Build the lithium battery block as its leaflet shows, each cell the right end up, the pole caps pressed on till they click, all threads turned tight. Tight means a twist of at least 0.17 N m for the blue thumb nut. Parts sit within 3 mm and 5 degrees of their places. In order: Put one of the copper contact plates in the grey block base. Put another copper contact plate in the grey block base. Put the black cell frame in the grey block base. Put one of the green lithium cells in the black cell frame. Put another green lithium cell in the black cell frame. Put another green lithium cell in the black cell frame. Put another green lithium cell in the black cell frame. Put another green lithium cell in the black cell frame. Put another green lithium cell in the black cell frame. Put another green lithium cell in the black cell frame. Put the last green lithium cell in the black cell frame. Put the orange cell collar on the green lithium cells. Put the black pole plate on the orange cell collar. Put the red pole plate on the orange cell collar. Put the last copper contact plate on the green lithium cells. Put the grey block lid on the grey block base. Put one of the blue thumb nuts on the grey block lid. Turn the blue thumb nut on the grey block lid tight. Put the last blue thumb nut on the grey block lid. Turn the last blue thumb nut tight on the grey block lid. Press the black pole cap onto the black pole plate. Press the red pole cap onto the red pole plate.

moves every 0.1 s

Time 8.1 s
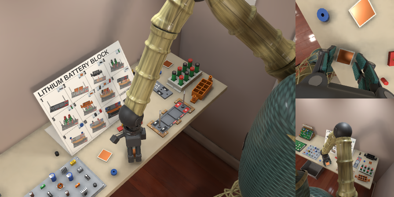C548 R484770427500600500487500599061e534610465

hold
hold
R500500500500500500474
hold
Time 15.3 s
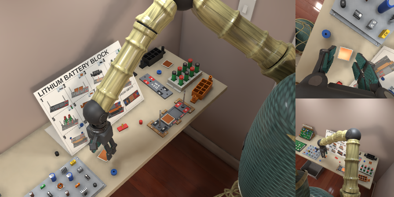C548 R455762425500600500412501548059e527631488

hold
hold
hold
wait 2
R500507500
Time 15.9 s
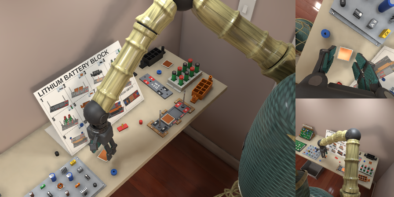C548 R455763425500600500412500548059e526632487

R500514501500499500500
R500516500
R500512500
R501508500
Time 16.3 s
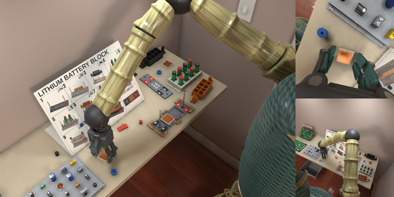C548 R455768425500600500412500547059e524635486

R500504500
R500502500
hold
R500500500500500500475
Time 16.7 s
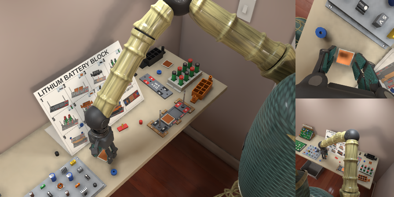C548 R455770425500600500412500547059e524635486

R500499500
hold
hold
R500498500
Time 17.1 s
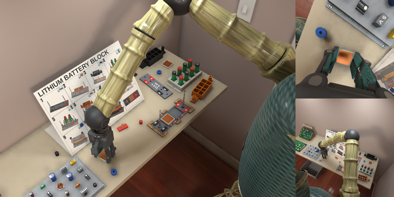C548 R455770425500600500412500547045e524635486

R501489501e505494504
R503478503e510488507
R510471509500501500500e516481512
R517470516500502500500e521478517
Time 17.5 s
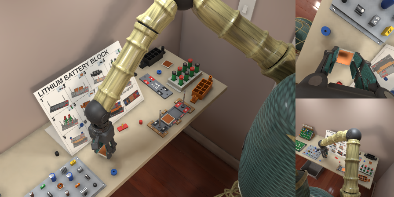C548 R456764426500600500412500547045e528630489

R523477524500503500500e525478521
R529486529500504499500e526481524
R533491534500504499500e528483526
R535492537500504499500e530483527
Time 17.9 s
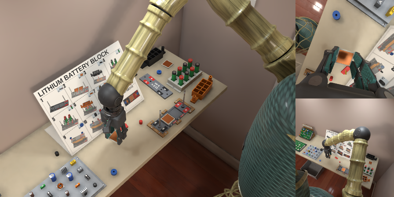C548 R467755437499600500414500551045e539621499

R536493537500504499500e532484527
R536493537501505500500e533485525
R536493537501505500500
R537493537500504499500
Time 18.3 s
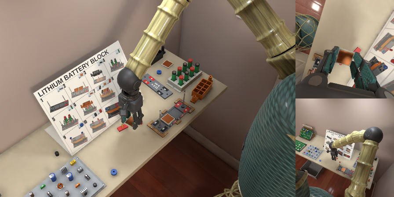C548 R484752456499600500418499558045e554614511

R537493537500504499500
R537493536500505499500e539490524
R540493531501505499500e540490522
R543493527501504499500e541489518
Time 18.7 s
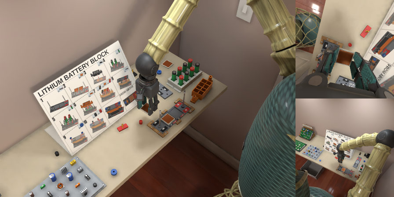C548 R500749471499600500422500563045e571609522

R546493520501504500500e541487513
R547494513500505500500
R544500508500504499500
R539508506501503499500
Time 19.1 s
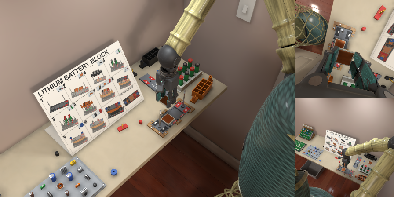C548 R517747478499600500426499567045e588604527

R529521503501503499500e500500500
R518529501
R509530501
R503524500
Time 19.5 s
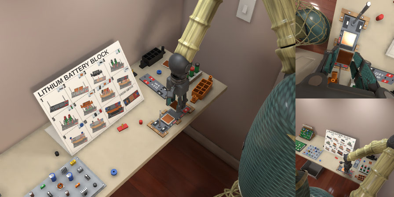C548 R528759479500600500428499569045e584605526

R500514499
R500507500
R500502500
hold
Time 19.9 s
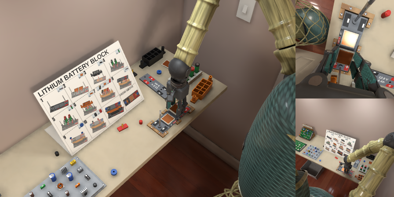C548 R529763479500600501428499569045e580607525

hold
hold
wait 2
R500505500500500499500
R500509500
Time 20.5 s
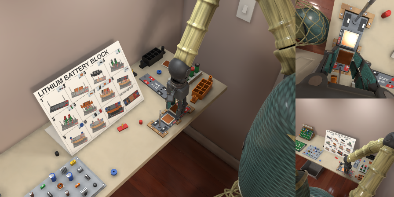C548 R529764479500600501428500569045e579607525

R499509500
R500507500e493505501
R501505499e495504501
R500504499e496503500
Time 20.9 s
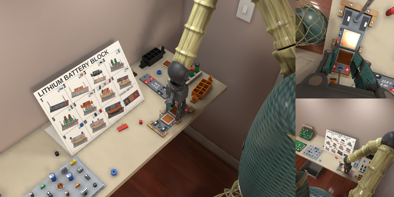C548 R528767480501600501428500569045e576609525

hold
hold
hold
R500500500500500500510
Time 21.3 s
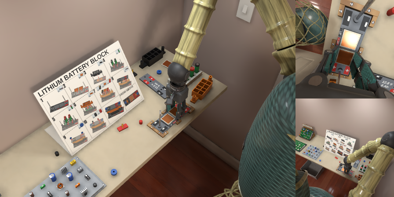C548 R528768479500600501428500569045e575609525

R500500500500500500508
hold
hold
R500498500
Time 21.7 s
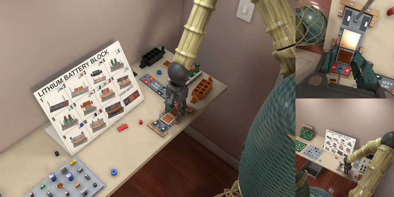C548 R528768480500600501428500569053e575609525

R500488500
R498477501500502500500
R492469507501511500500e526487502
R484469515501520500500
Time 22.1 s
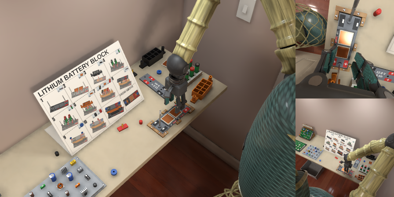C548 R526757482500600501436499577053e583605526

R476480523501528501500
R471492528501535502503e496494492
R469500531501539502500e488497491
R469502533501541503500e485498489
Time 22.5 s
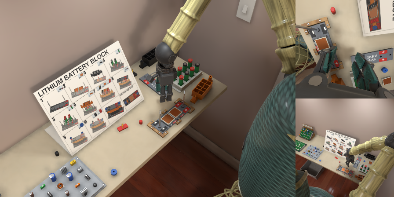C548 R515754492499600502476498597056e584603524

R473502537501543503500e486498488
R479502539501543503500e489497489
R485502541501542504500e492496491
R490501543501542504503e494496491
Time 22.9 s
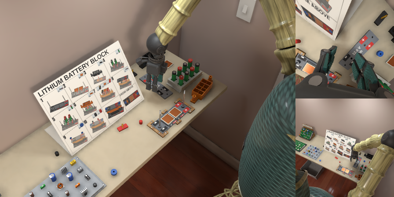C548 R505755511496600504546498589056e579602520

R496501545501542504500e496496493
R499502546500542504504
R501502548500542505500
R501502548500541505505
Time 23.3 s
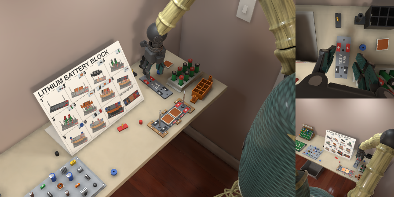C548 R504756531493600506590503544061e578601518

R501501547499542505500e496502499
R501501547499542504500e496504502
R501502548499542505500e494506502
R500502547499541505500e492506502
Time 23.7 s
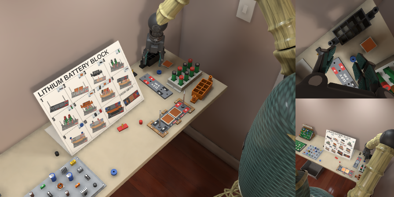C548 R504757552491599508598510482061e577603519

R501502544499539505500e492507503
R501501541499536505503e493508503
R501501533499529504500e494507502
R500501523499521503500e495505501
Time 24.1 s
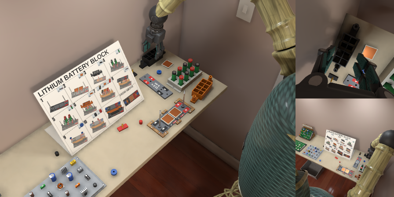C548 R504758567490599510579514441064e574607521

R500501513500513502500e496503500
R500500506500506501500e497501500
R500499502500502501500
R500500500
